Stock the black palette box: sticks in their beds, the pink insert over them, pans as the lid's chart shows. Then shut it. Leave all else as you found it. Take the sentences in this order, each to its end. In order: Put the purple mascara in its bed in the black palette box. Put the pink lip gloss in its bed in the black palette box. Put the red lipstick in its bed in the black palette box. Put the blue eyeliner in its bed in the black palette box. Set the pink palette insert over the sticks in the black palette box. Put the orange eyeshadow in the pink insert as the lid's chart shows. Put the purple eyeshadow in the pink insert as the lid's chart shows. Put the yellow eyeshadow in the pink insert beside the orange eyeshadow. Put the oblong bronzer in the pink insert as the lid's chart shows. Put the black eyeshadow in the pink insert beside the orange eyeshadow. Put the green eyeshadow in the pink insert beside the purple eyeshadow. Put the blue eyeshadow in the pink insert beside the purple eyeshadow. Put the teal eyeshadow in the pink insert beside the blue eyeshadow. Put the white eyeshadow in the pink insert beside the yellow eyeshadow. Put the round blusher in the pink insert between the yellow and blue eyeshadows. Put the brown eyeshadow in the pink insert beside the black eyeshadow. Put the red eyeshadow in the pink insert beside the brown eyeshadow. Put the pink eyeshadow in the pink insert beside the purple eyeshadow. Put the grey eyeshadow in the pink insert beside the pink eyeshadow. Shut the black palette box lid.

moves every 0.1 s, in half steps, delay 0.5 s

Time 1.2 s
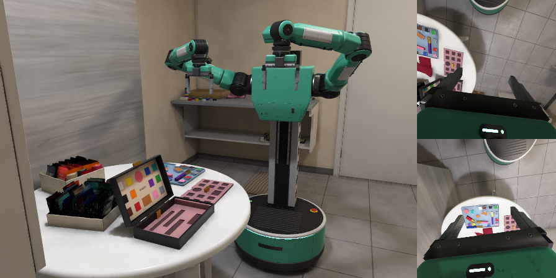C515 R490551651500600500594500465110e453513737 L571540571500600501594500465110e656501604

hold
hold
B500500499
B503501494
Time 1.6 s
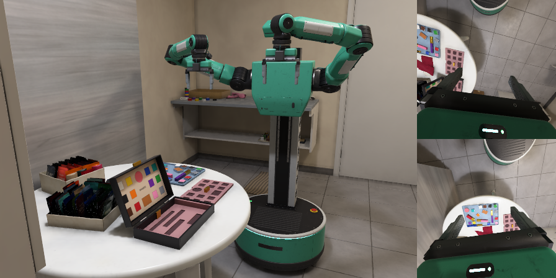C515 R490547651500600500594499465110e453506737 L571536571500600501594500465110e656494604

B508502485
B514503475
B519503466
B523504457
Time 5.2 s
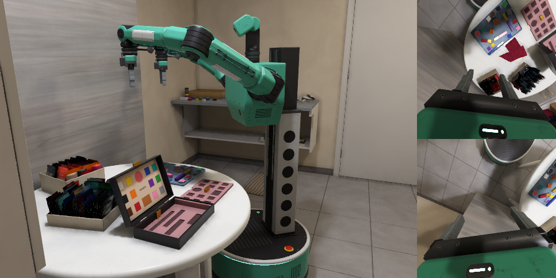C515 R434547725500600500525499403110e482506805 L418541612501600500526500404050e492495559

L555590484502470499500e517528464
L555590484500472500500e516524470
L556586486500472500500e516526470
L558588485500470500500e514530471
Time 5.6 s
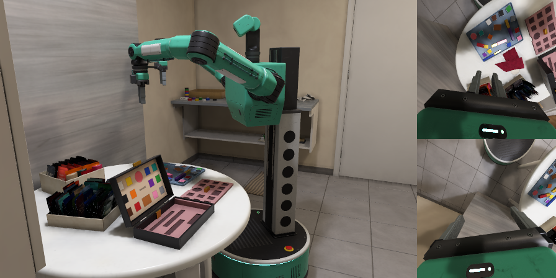C515 R434546725500600500525500403110e482506805 L429560609500600500543500410025e497500548

L556588483500470500500e514532474
L556588483500472500500e511530478
L558588485500472500500
L558586485501472502500
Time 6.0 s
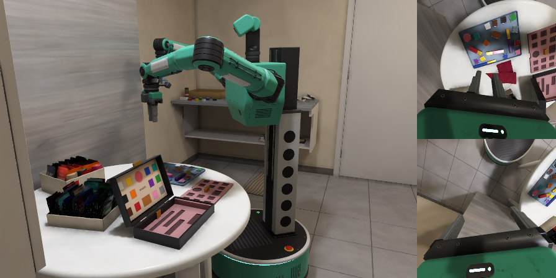C515 R434546725500600500525500403110e482506805 L440580606500600500562500421025e502506540

L556586483500472500500
L555582484500476500500
L549570486500482500500e505532487
L541556489500490500500
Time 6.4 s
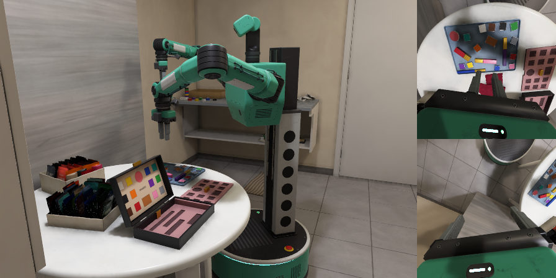C515 R434546725500600500525500403110e482506805 L452600603500600500578500437025e505512534

L527536494500496500500
L517522496e507528488
L511512498e508530487
L506508498e504524492
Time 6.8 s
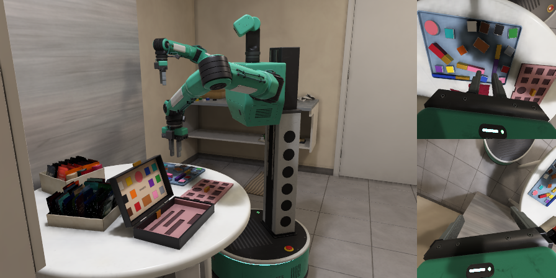C515 R434546725500600500525500403110e482506805 L464619600500600500588500453025e507520530

L504502499e502514496
L503498501500498500500e502506496
Le498504501
hold
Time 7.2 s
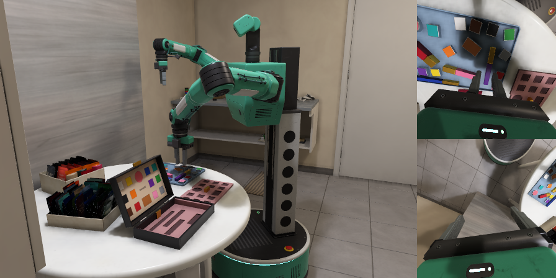C515 R434547725500600500525500403110e482506805 L469626598500600500590500456025e509526527

hold
hold
hold
hold
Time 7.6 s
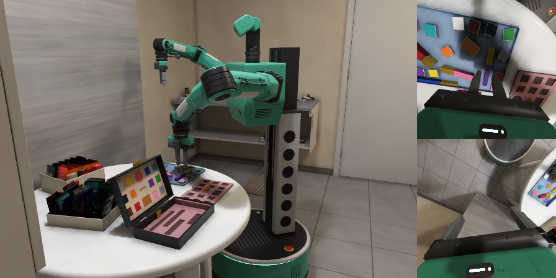C515 R434546725500600500525500403110e482506805 L470627598500600500590500457025e510529526

L503498498
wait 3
L504516499
L507534500
L507542500
L506538498
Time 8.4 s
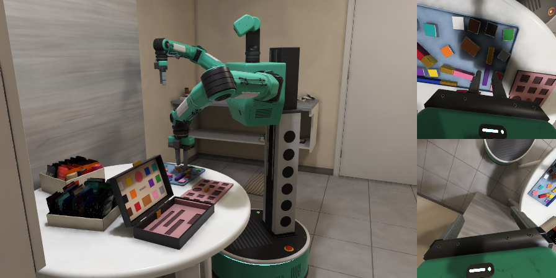C515 R434546725500600500525500403110e482506805 L470627598500600500590500457025e510529526

L504530499e492514503
L502520499e492510506
L502512499e493504505
L503506501
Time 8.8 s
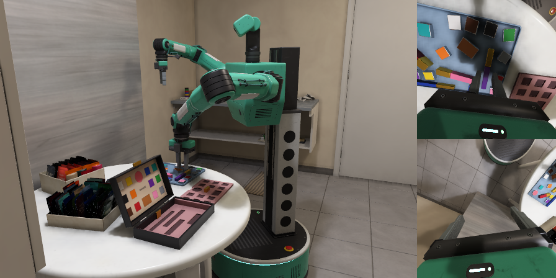C515 R434546725500600500525500403110e482506805 L471632598500600500590500457025e509532526

hold
hold
L500498500501500502496
hold
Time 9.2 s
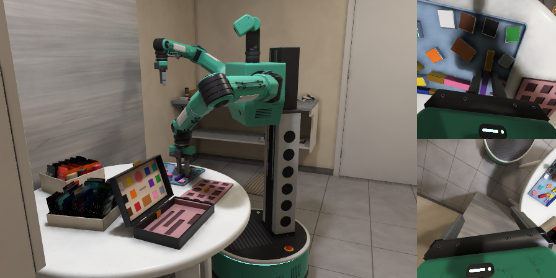C515 R434546725500600500525500403110e482506805 L471638598500600500590499457025e508535527

L502500499500500500496
hold
L503498501500500500496
L503498501
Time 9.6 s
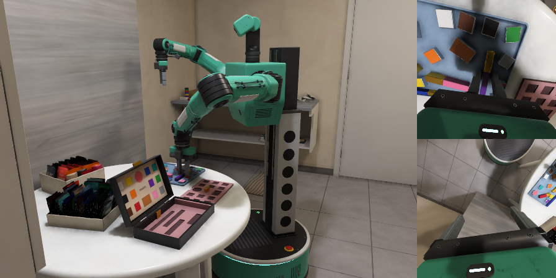C515 R434546725500600500525500403110e482506805 L471638598500600500590500457024e507535527

L502498499500500500496
hold
L502498499500500500496
hold
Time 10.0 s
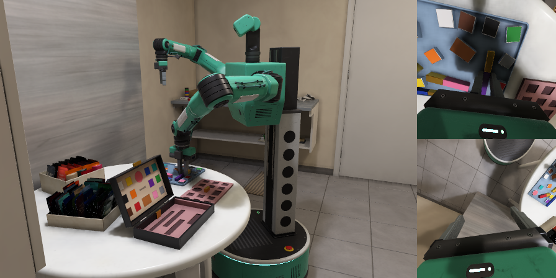C515 R434546725500600500525500403110e482506805 L471638598500600500590500457014e507536527

L503498501500500500505
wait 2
L500490500
L502482499
L507474493
L512470482
L524468457e556496464
L537468434e589510446
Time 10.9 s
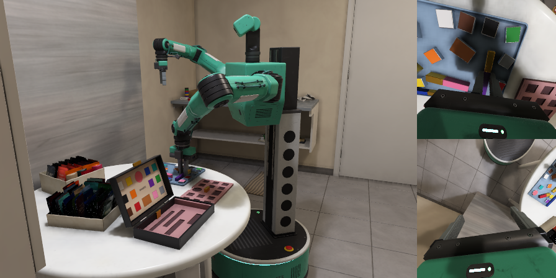C515 R434546725500600500525500403110e482506805 L471638598500600500590500457014e507536527

L543470415
L542470406
L536472400e622516458
L531476399
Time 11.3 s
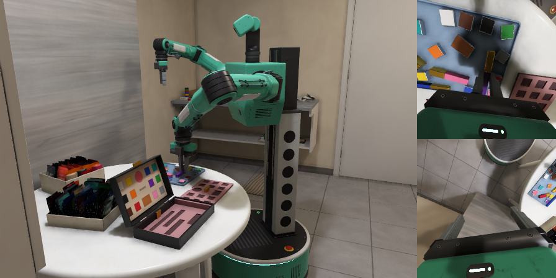C515 R434547725500600500525500403110e482506805 L473633595500600500590500457014e510533525

L524480394
L518482391498498501500
L510488391
L502492392
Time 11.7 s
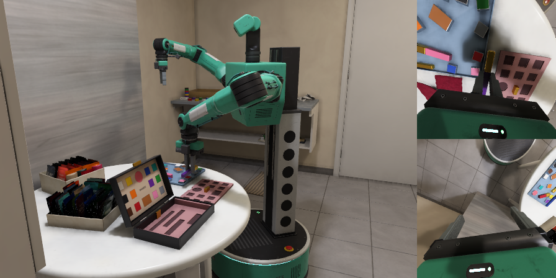C515 R434546725500600500525500403110e482506805 L481626577500600501590500457014e534534513

L493498394
L486504394e516500501
L478510397499498498500e497494499
L472512398e483496500
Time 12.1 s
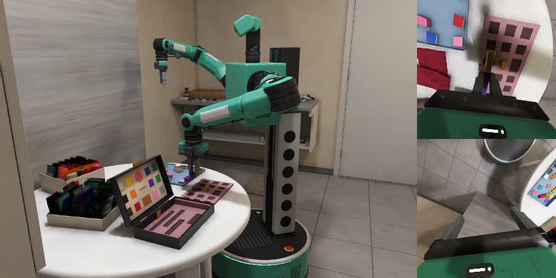C515 R434546725500600500525500403110e482506805 L486622553500600501591501458014e559537508

L466516400e473500499
L461520403e460498501
L463520421e455496502
L467518438e456496503
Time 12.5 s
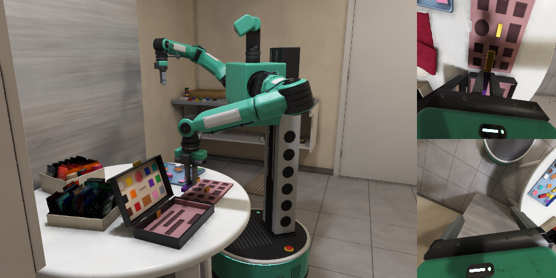C515 R434546725500600500525500403110e482506805 L484623530500600501591500458014e569539507

L479514461
L489510481498500501500
L495508493
L499506498
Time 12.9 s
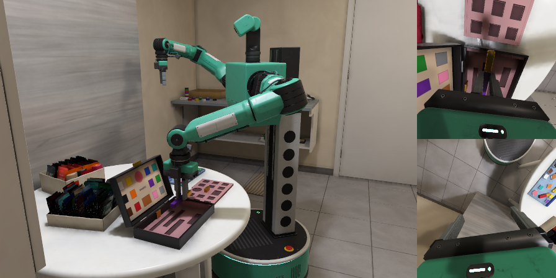C515 R434546725500600500525500403110e482506805 L476627508501600501591500458014e564539507

hold
hold
hold
hold
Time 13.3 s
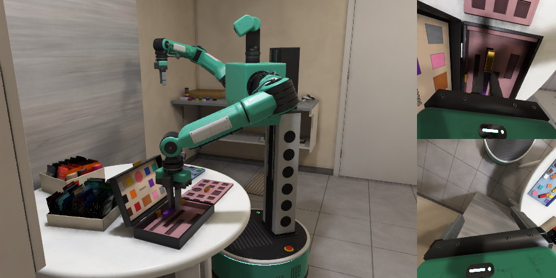C515 R434546725500600500525500403110e482506805 L472631500500600500591500458014e557539508

hold
L502496503
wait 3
L501498502
hold
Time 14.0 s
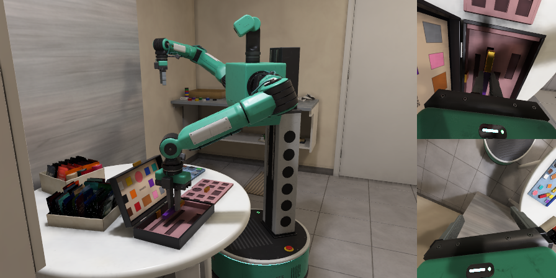C515 R434546725500600500525500403110e482506805 L472631500500600500591500458014e557539508

hold
L501508502500498500500
L502518499500496500500
L502522499
L501520502
L501518502
L501514502
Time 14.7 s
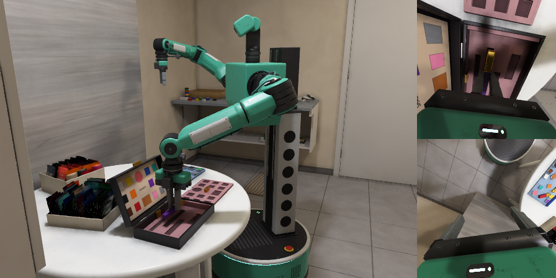C515 R434546725500600500525500403110e482506805 L472631501500600500591500459014e557539508

L501508502
L501502502
hold
hold
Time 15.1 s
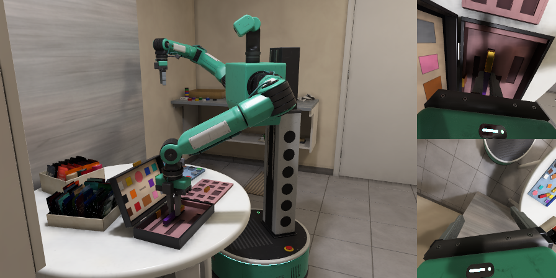C515 R434546725500600500525500403110e482506805 L472636500500600500592500460014e555540508

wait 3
L501498502500500500510
L501498502500500500505
hold
hold
